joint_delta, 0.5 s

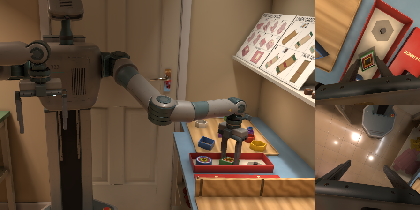R joints 105 33 -88 115 -74 94 -97, 510 -115 274, 0 0 -100, 0 100 0, 128. L joints 75 7 92 89 105 90 14, 475 663 29, 0 0 -100, 94 34 0, 60. Torso joints 670. Base. Camera 1619 -95 694, -90 32 -30, 32 95 4

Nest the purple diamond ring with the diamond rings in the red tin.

L522524486533476524481500 B500500500
